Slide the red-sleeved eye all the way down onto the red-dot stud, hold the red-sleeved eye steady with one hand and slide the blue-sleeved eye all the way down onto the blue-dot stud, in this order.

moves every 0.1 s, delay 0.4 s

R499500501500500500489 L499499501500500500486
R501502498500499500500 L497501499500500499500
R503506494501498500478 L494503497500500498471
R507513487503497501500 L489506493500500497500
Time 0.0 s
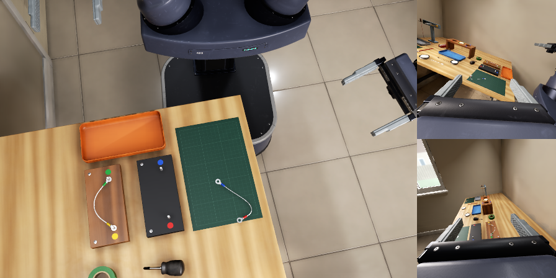C569 R431657370512515402401505489110e481595430 L576682338411519458455482588110e606613410

R512520480505495501468 L484510488501500495469
R516526473506493501500 L479514484502500494500
R519530468507491502484 L476517481502499492483
R522533466507490503500 L474518479501499492500
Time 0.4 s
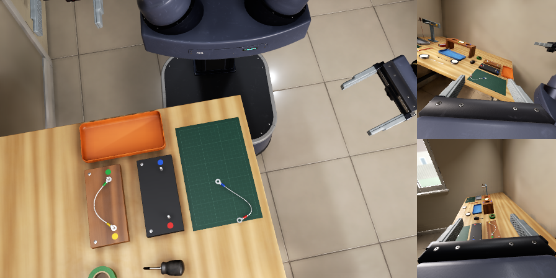C569 R432660367514517402401504486094e478595431 L573684336412521458455483588083e606613409

R525534466508490503487 L473518479501499491485
R526533468508490503500 L474518479502499491500
R528533468508490504486 L474518479502499491487
R529532469508489504500 L474518479502500492500
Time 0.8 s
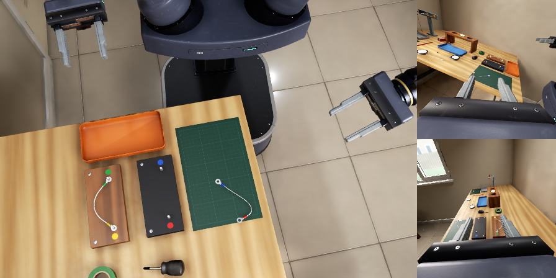C569 R441673353526527407403503474063e462593432 L564691328414531459453486587052e604614403

R532532470508489504488 L473518479501500492496
R532530472508489505500 L474518480501499491500
R536530473508488506497 L474518479502499491500
R538529474508488506500 L474518479502499491500
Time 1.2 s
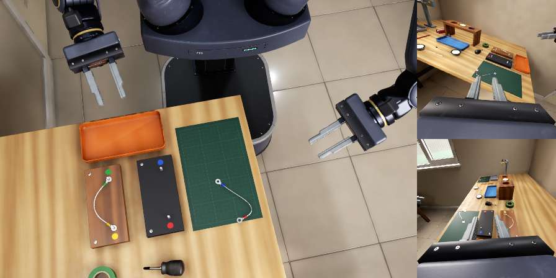C569 R453687339538539416408503460036e434596427 L552699318419543460451489586025e599616395

R539529477508488506500 L476518479502499492500
R543528479508487507500 L475518479502499492500
R543526481508487508500 L476518480502500492500
R545524483507487508500 L476517481501500492500
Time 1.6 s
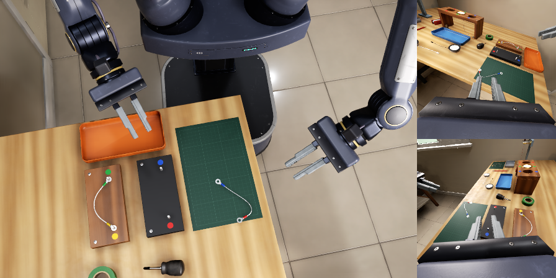C569 R470701325549553430418501443022e412609410 L540708308427555460449494586021e592619386

R545522486507488508500 L477518482501499492500
R544521488506488508500 L480520484501499493500
R539522490505489507500 L484521488501499495500
R532524492504491506500 L488520491501500496500
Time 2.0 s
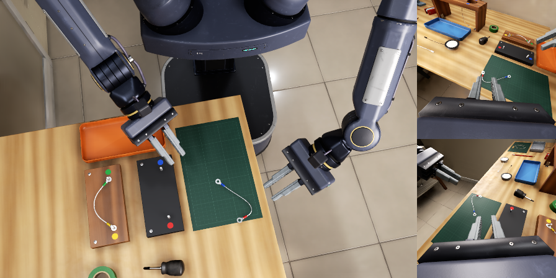C569 R486712318554564445429500430022e416617387 L530716299433564462448497586021e581623377

R525524494504494505500 L492519495
R517522496503496503500 L495516498500500499500
R510519498501497502500 L497513499500499499500
R504513499 L497507499
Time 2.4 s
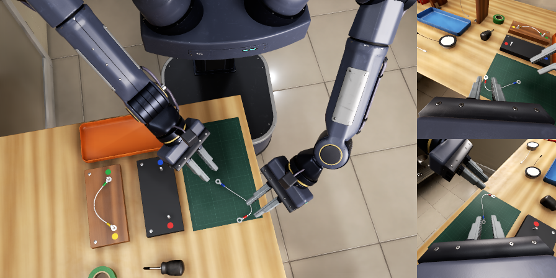C569 R503722313554574460441499419022e427624371 L523725293439570463448499585021e572629370

R502505500500500500500
R501502501
L501499501
hold
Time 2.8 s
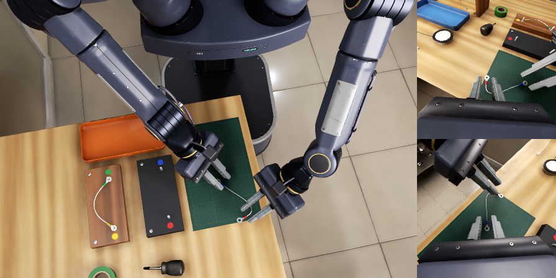C569 R508730311554577464445500417022e433629364 L521731292440571463447500585021e571633367

hold
hold
hold
hold
hold
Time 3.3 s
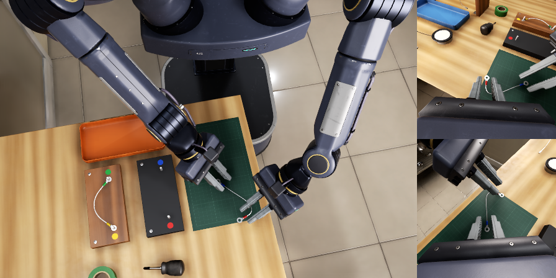C569 R509731311554577464445500417022e433629363 L521731292440571463447500585021e571633367

R500498501 L500498502
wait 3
R500500501500500500497
R500501501500501500497 L500500501500501500500
R501503501500502500500 L499501501500502500500
R502504501500503500500 L500502501500502500500
R501504501500503500500 L500502501500502500500
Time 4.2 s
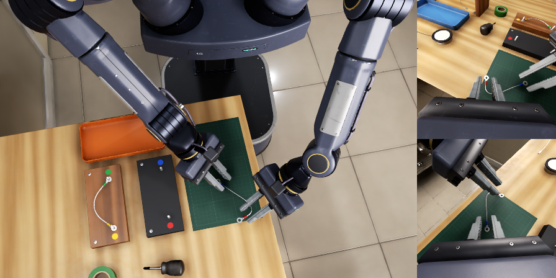C569 R509731311554577464445500417022e433629364 L521731292440571463447500585021e571633367

R501503501500503500500 L500502501500502500500
R501504500500503500500 L499502502500502500500
R500504500500502500497 L499502501500502500500
R500503500 L499501501
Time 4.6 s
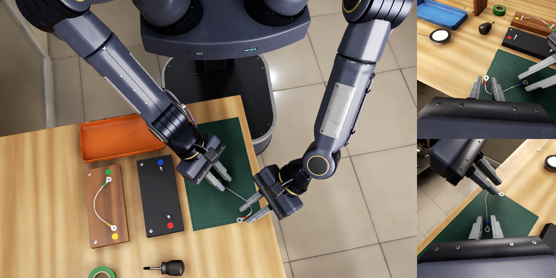C569 R509733311552577463442500419019e437628363 L521732292439571464450500586021e571634366

R500502501
R500502501
R500502501
R500502501
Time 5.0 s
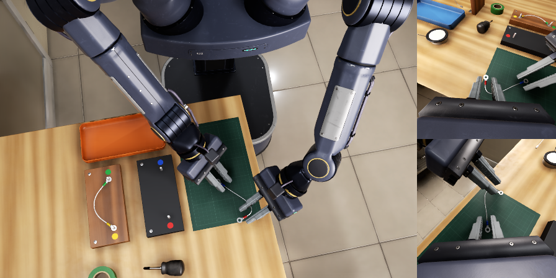C569 R509735311551577461439501420019e441627362 L520733292438571466452500588021e570635366

hold
R501501501
R500502501
R500499501
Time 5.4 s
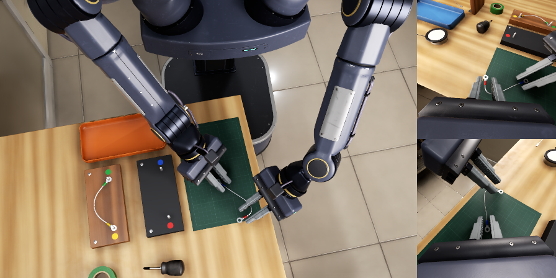C569 R509736311551577461439501420016e441628362 L520733292438571466452500588021e570635366

hold
hold
hold
hold
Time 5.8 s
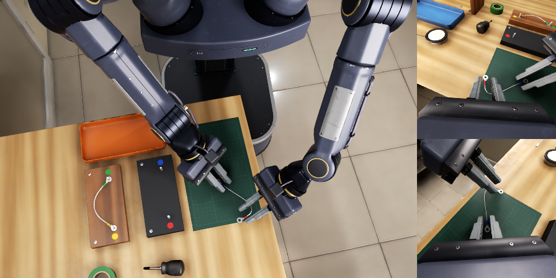C569 R509736311551577461439500420016e441628362 L520733292438571466452500588021e570635366

hold
R501499501500500500485
hold
hold
R500500501
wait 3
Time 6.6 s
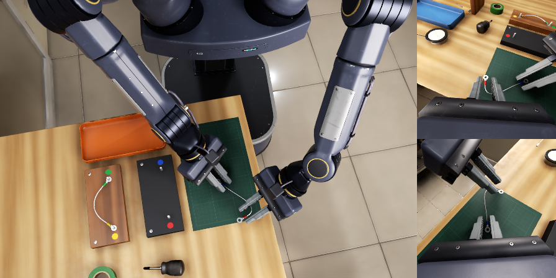C569 R509736311551577461439501420009e441627362 L520733292438571466452500588021e570635366

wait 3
L500500501500500500497
L499501500
L499502500
L498503500500499500500
L499503500
L499503500
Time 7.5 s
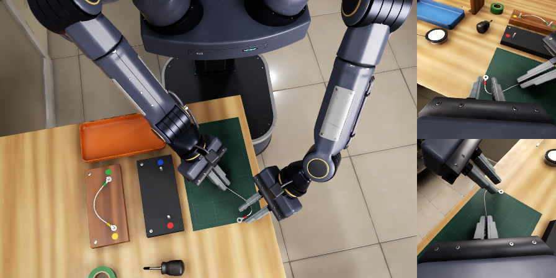C569 R509736311552576461439501420004e441628362 L520733292438571466452500588021e570635366

L500503500
L500503501
L500502501
L500502501500500500497
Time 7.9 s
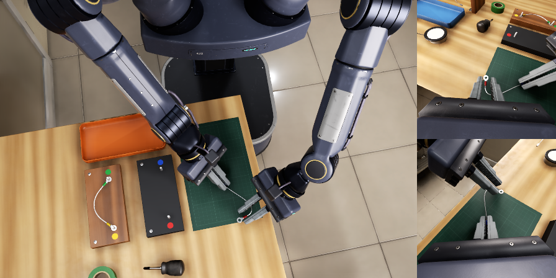C569 R509736311552576461439501420004e441628362 L520734292438571466451500587018e570636365

L500499501
hold
hold
hold
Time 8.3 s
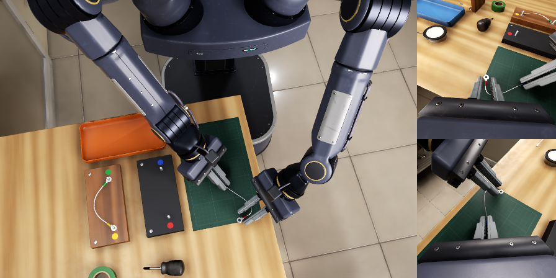C569 R509736311551577461439501420004e441628362 L520735292438571466451500587018e570637365

hold
hold
L500499501500500500485
hold
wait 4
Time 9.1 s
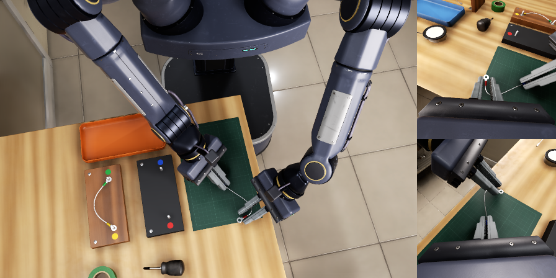C569 R509736311551577461439501420004e441628362 L520735292438571466451500587015e570637365

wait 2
R500498501 L500498501
R500495501 L499495501
R498491501500501500500 L497492501
R496489502 L495490501
R494488502500502500500 L493489502
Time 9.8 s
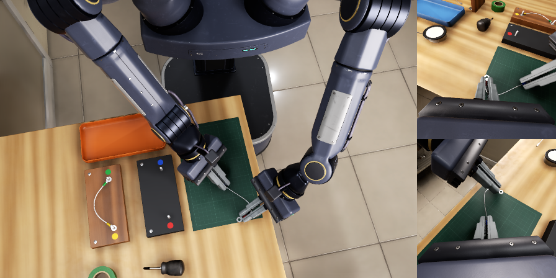C569 R509736311551577461439501420004e441627362 L520735292438571466451500587004e570637365

R493489502500502500500 L493489501
R494491501 L494491501
R496494501500501500500 L495494501
R498497501
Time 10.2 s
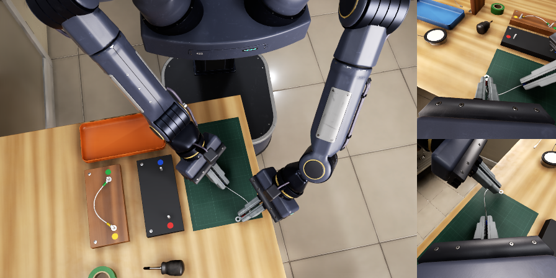C569 R508732311551577461438501421004e439625365 L518732292438571466451500587004e568634366

hold
L500499501
hold
R500499501 L499498501
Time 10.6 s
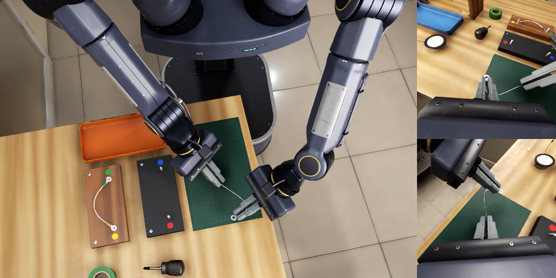C569 R505729312550577460437501423004e438623367 L516729292438571466451500587004e567633367

R497497503499502500500 L495497502
R492496505499503500500 L490496503499499500500
R486494509500505500500 L481495505
R479494511500507500500 L472493506500499500500
R475494514500509500500 L464493509
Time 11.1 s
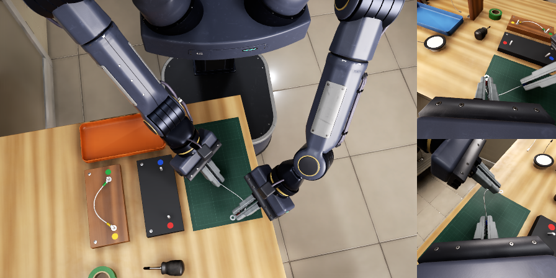C569 R505729312550577460436501423004e438622367 L515729292438571466451500587004e566632367

R471494516500511500500 L459494510500499500500
R471496516500511500500 L458497510500498500500
R473499514500510500500 L461498510
R476500512500509500500 L464500509
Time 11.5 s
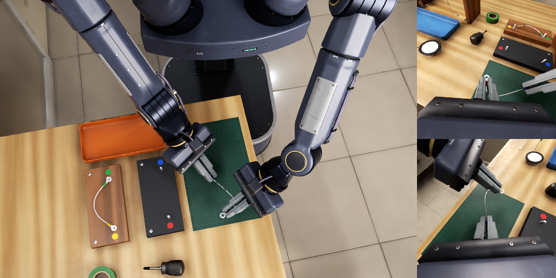C569 R498727315546576455430500429004e440616373 L506726294439571465450500587004e560630368

R479501510500508501500 L470501508500499500500
R485502508500506501500e508496503 L479502507
R490502506500504500500e508498500 L486501505
R495501504500502500500 L492501503
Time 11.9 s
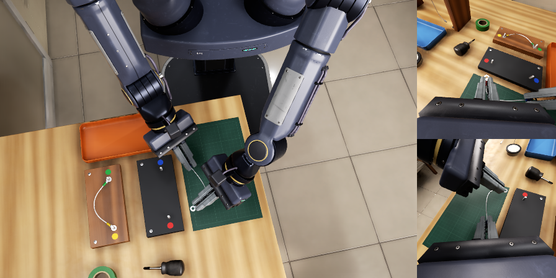C569 R486726321539576449420501441004e441610379 L488726298440571464448500586004e550630369

R498501502 L496500502
hold
hold
hold
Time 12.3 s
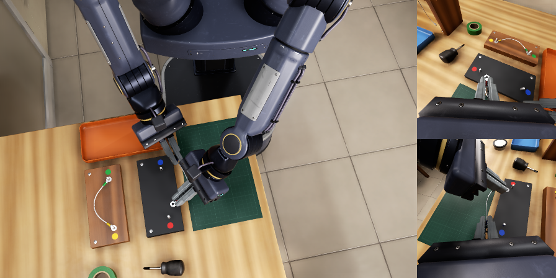C569 R480726324535576446415501447004e444609381 L479727300440571464448500585004e545631369

hold
hold
R502499501 L501500501
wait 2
L501499502
hold
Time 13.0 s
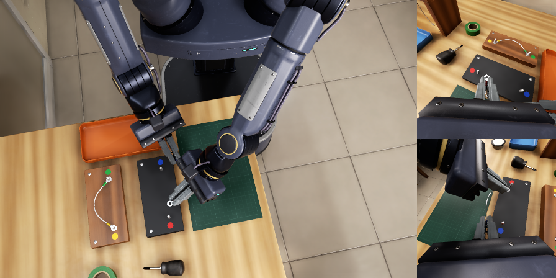C569 R479727324534577446415501447004e444609380 L479727300440571464448500585004e545631369

hold
hold
hold
hold
